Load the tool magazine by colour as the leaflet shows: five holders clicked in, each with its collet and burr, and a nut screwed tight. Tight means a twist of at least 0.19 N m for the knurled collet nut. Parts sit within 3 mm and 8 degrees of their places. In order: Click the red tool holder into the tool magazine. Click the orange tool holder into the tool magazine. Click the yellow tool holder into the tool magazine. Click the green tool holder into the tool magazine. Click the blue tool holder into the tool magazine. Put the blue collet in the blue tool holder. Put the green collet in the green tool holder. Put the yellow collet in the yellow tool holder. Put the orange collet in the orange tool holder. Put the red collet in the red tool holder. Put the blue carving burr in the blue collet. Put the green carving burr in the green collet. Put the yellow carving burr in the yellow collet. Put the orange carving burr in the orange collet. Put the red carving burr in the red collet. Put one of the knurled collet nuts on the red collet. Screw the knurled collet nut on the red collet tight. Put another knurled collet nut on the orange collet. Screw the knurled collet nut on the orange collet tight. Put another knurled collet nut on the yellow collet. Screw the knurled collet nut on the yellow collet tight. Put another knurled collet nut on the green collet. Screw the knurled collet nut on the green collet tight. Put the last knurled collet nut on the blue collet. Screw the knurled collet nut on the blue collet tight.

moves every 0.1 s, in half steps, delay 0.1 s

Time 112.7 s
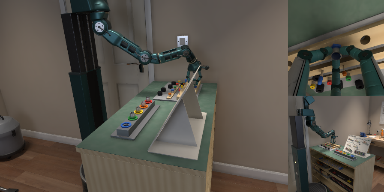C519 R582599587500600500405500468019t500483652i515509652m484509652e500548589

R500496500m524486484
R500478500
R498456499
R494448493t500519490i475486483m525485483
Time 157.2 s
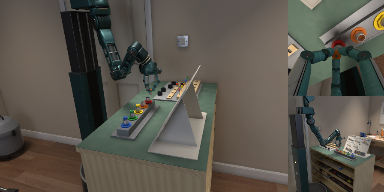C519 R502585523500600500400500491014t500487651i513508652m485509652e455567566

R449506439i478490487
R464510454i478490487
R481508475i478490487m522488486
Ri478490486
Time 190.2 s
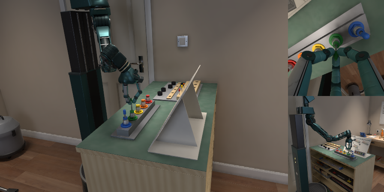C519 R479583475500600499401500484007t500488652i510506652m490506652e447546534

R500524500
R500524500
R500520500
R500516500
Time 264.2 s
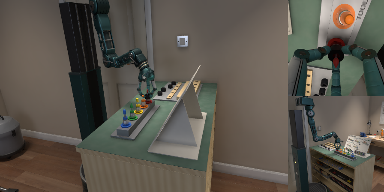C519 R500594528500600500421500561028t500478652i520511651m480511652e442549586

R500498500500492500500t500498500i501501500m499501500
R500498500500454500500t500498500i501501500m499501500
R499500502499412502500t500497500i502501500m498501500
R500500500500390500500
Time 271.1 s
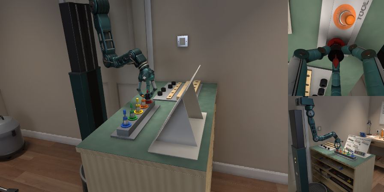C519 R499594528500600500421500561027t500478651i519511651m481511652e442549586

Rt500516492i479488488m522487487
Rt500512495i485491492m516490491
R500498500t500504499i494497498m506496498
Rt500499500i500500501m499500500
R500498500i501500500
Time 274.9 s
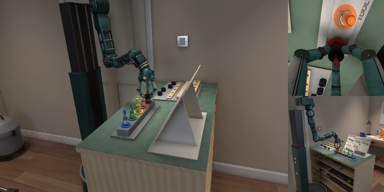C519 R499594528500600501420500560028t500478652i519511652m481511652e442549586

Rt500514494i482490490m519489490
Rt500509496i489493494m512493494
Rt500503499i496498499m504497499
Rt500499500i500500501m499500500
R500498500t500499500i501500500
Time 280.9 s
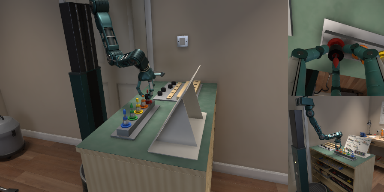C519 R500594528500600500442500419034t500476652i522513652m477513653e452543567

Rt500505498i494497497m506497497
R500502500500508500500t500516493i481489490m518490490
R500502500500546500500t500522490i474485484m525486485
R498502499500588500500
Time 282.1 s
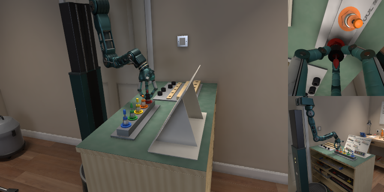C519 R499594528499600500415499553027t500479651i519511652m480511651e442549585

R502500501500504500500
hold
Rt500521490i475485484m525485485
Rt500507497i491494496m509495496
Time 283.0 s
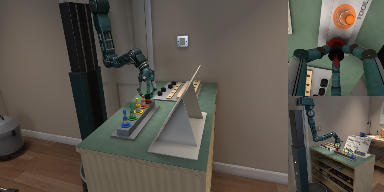C519 R500594528500600500420500560032t500476652i521512653m478512652e442549586

R500500500500390500500t500497499i502501499m498501500
R502498496501394498500
R502498496501432498500t500499500i502501500
R501500498500474500500m499500500
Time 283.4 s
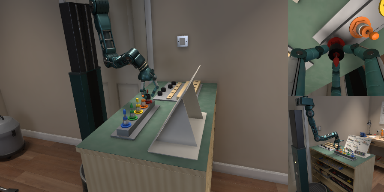C519 R499594528499600500400499494038t500473651i523513652m476514652e444548580

R499500502500496500500t500499501
hold
Rt500502501i499499501m502499501
R498502499t500505500i494496500m504498500
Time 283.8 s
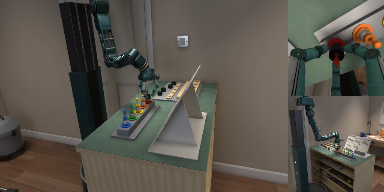C519 R500594528500600500402500482040t500472652i525514652m476514652e445548578

R499504497t500505500i495497500
Rt500506500i496498500m505497500
Rt500501500i499500500m501499500
Rt500511495i486492493m514492493
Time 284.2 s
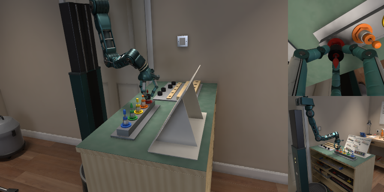C519 R499594528500600500402500483032t500476653i521512653m478513653e445548578

R500502500500508500500t500521489i474485484m526485484
R500502500500546500500t500524487i471483481m529484481
R499500502499588502500
R499500502500610500500t500525486i469482479m531482478
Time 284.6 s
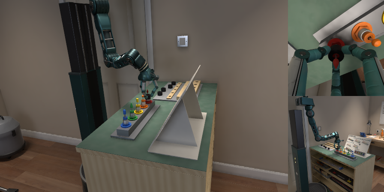C519 R500594528500600500400500496028t500478652i519511651m480512652e444548580

R499500502498608499500t500526485i468482477m532481477
R499498502498570499500
Rm532482478
R499500502500508500500t500525486m533481477
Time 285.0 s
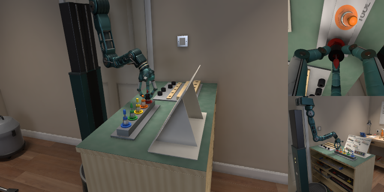C519 R500594528500600500419500559028t500479651i519511651m480512651e442549586

hold
hold
R497496505t500517491i474486484m527485484
Rt500506497i491495496m510494496
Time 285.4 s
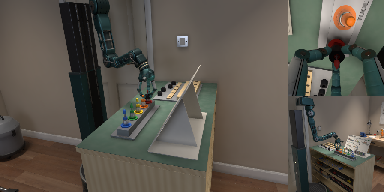C519 R500594527500600500420500561027t500480650i519511651m479512652e442549586

R497494505t500499500i500500501m500500501
R497488505t500499500i501500500m499500500
R498468504500498500500t500499499i501501499m499501499
R501450503500494500500t500500499i501501499m498501499
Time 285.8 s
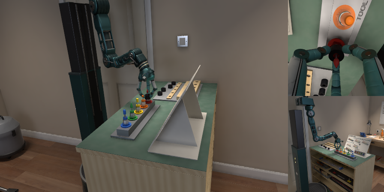C519 R499593528500600500421500561032t500477651i521512653m478513653e442549586

R501440503500492500500t500496500i505503500m495503500
R502442505502490501500t500489502i509505501m492505501
R504458524502482501500t500489502
R508476548500472500500i505503500
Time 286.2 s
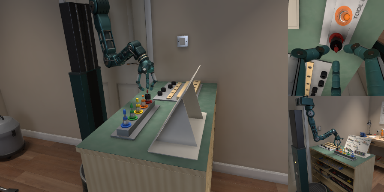C519 R500582529500600500418500557042t500472651i526515652m473515652e444549584

R513492561500464500500
R517504563500462500500t500498500
R522514561502462501500
R527522559502462501500
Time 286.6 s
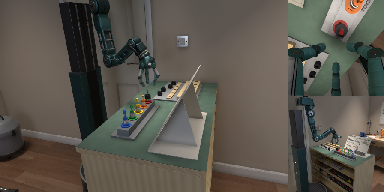C519 R502579540500600499407500536054t500465653i530518652m469518653e442549587

R530526558502462501500
R530528558500462500500
R530528563501460498500
R529526565501462498500
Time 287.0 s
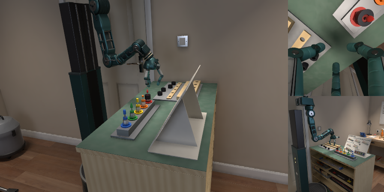C519 R508584552499600500400499508054t500464653i531518652m469518653e441550590

R529524565503462499500
R530524563502462501500
R531524561500462500500
R529524560501462498500
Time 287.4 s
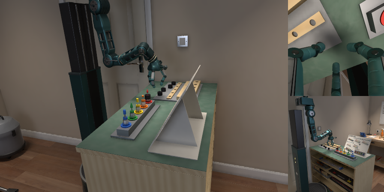C519 R515590566499600500402499480054t500464653i531518652m469518653e442550592

R526524557501466498500
R524520549501470498500
R513512528503482499500
R505502509
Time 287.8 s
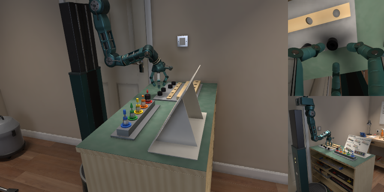C519 R521595578499600499410499455054t500464653i531518652m469518653e444550592

R500500500
R500500500500500500500
hold
R500502500t500503500i498499500m503499500
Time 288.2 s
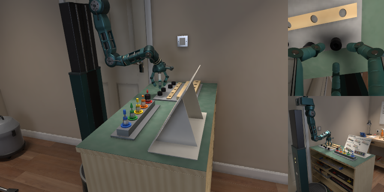C519 R521595579500600500412500453054t500464653i531518652m469518653e445550592

R500522500t500505500i496498500m504497500
R500542500t500505500
R497552501t500505500i496498500m504497500
R497548501t500505500i496498500m504497500
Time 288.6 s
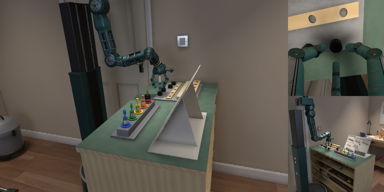C519 R521600579499600500412499453047t500469652i528516652m473516653e444550593

R500536500t500505500i496498500m504497500
R500522500t500505500i496498500m505497500
R500510500t500505500i496498500m505497500
Rt500505500i496498500m505497500
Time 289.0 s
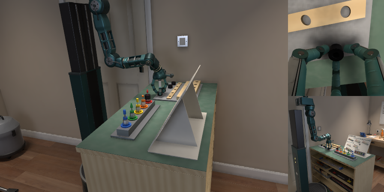C519 R521608579499600500412499453035t500475652i523513652m478513653e443550593

Rt500499500i496498501m500500499
Rt500506498i494497498m508496497
Rt500517492i481489489m521488488
R500502500t500522489i476486484m527485484
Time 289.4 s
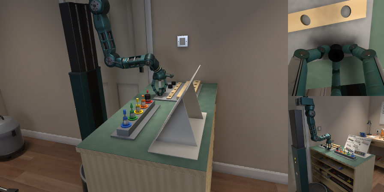C519 R521608579500600500412500453031t500476653i521512653m479512653e443550593

Ri477486486
Rt500520490
Rm525485485
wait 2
R499498502
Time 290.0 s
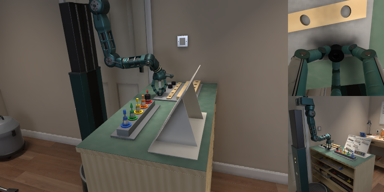C519 R521608579500600500412500453028t500478652i520511652m481511652e443550593

hold
hold
hold
R499478493
R495454482
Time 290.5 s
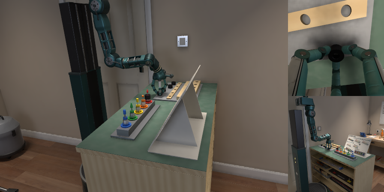C519 R521608580500600500412500453028t500478652i520511652m480511652e443550593

R487440461
R480440440t500521490i476486485m526484484
R475444422t500524488i473484482m529482481
R474448415t500526486i470482479m532481478
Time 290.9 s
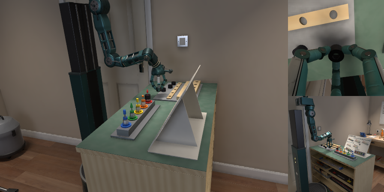C519 R518597572500600500412500453028t500478652i520511652m481511652e444550591

R472450414t500527484i468482477m533480476
R472450414m533480476
R472450414t500527485
R473450412
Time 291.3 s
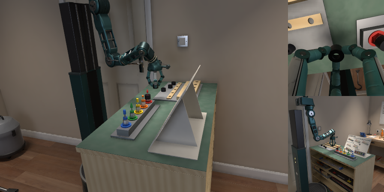C519 R512587554500600500412500453027t500479652i519511651m481511652e447548585

R471454411
R468460412
R463470410
R458484410
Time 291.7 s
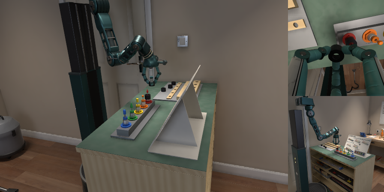C519 R506577535500600500412500453027t500479652i519511651m481511652e451545574

R454502414
R455514421
R462518436
R472516451
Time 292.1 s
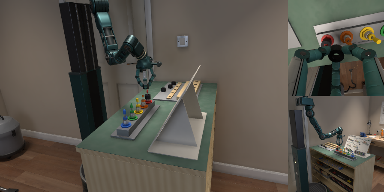C519 R497576517500600500412500453027t500479652i519511651m481511652e451541563

R483510474
hold
hold
hold
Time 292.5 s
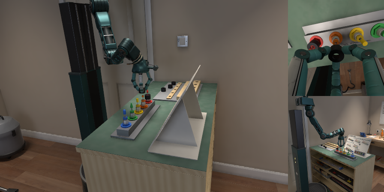C519 R492579510500600500412500453027t500479652i519511651m481511652e450540559

hold
R502508501
R503518499
R502526501
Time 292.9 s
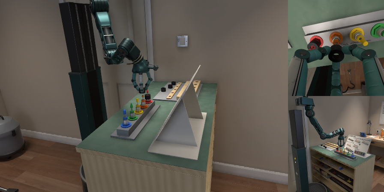C519 R493579511500600500412500453027t500479652i519511651m481511652e450540559

R502528501
R500528500
R500526500
R500528500m533480476
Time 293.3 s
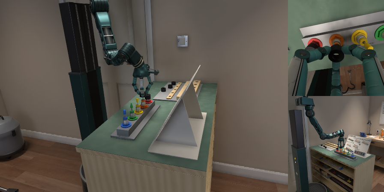C519 R493585511499600500412500453027t500479652i519511651m481511652e450541560

R500528500m533480476
R500524500m533480476
R499520502m533480476
R499516502m533480476
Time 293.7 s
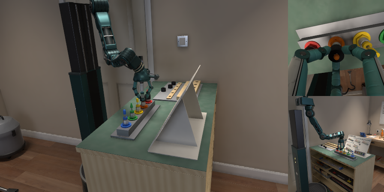C519 R493591510499600500412500453027t500479652i519511651m481511652e449541561

R500512500m533480477
R500506500m533480477
R500504500498508499500m533480476
R500504500500542500500m532480477
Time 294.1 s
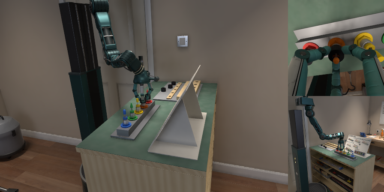C519 R493593511500600500412500453027t500479652i519511651m481511652e449541561

R500504500500580500500m532480477
R500504500500600500500m532480477
R499504502500604500500m532480477
R499504502500604500500m532480477
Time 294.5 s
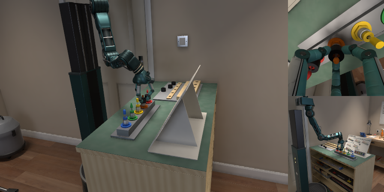C519 R493593510499600500400499499027t500479652i519511651m481511652e446545568

R501504503498600499500m532480477
R501504503498580499500m532480477
R501504503498554499500m532480477
R502504501500528500500m532480477
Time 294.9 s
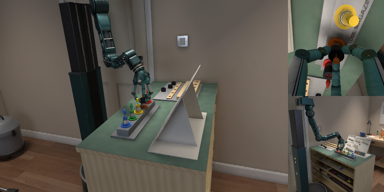C519 R493593510500600500421500562027t500479652i519511651m481511652e445547576

Rm532480477
Rm532480477
Ri468482477m532480477
Rt500521490i475486484m525484484
R501502503t500507497i491495496m509494496
Rt500499500i500500501m500500501
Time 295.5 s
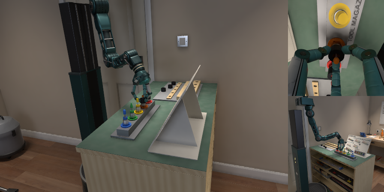C519 R493593510500600500430500571028t500479652i520511651m481511652e445547577

R502500501t500499500i501500500m499501500
R502496501500494500500t500499500i501501500m499501500
R500496500500456500500t500498499i501501499m498501499
R500498500500412500500t500497499i502501499m497502499
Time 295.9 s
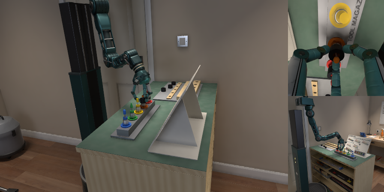C519 R493593511500600500426500567033t500476652i522513652m479512652e445547577

R500500500500390500500i502501499
R500500500500386500500
R501498498500386500500t500499501i501500501m499501501
R501498498500386500500t500498501
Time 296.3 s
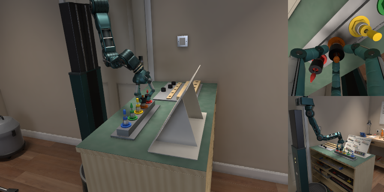C519 R493593511500600499400500495038t500473651i524514651m476514651e446545570

R499500497502386501500i501500501m499501501
R501500498502392501500
R500498500503432499500
R500498500502474501500
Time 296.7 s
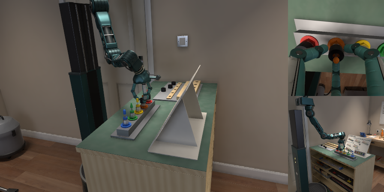C519 R493593510500600499433500426041t500471652i525514652m475514653e451539558

hold
R500500500500500500500
hold
R500500500
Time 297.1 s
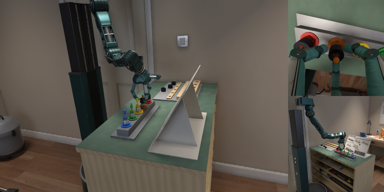C519 R493593511500600500436500423041t500471652i525514652m475514653e452538556

Rt500502500i498499500m503499500
R500502500t500504500i496498500m504497500
Rt500504500
Rt500504500i496498500m505497500
Rt500499500i499500500m501499499
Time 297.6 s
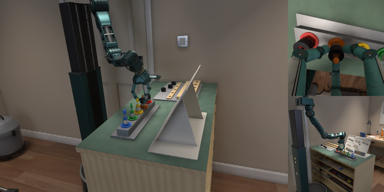C519 R493593510500600500436500423033t500476652i522512653m478513653e452538556

R500502500t500507497i489494495m511493495
R500502500500508500500t500515493i481489489m520489489
R500502500500546500500t500518492i476486486m524486486
R500500500500588500500i478487487
R500500500500610500500i478487487m524486486
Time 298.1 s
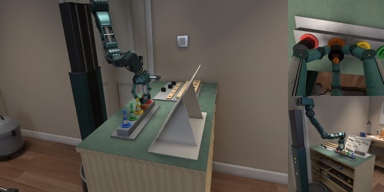C519 R493593510500600500426500432029t500478651i519511651m480511652e451539558

R500500500498614499500t500519491i475486485m526485484
R501500503497614501500t500522489i472484482m529483481
R501500503500614500500t500524487i469482479m532482478
R499500502500614500500i470483479
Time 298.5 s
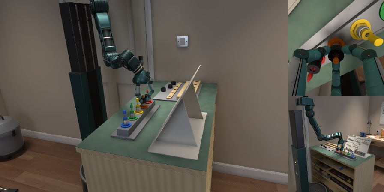C519 R493594510499600500400499507028t500478651i519511651m481511651e446545570

R502500501498606499500i470483480m531482479
R502498501497568501500t500523488
R502498501498526499500
hold
